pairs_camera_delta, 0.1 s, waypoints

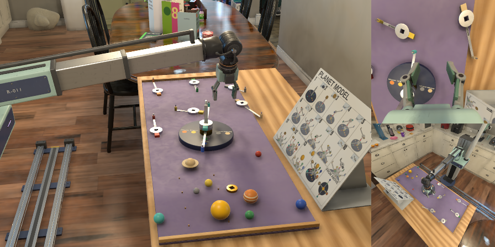R 147 -106 1695, -3 73 68, 99 -9 14, 62. Camera 819, -2 -88 -47

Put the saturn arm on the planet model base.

position x=+32 y=-8 z=+58 rotation rx=-5.6 ry=-5.0 rz=-4.2
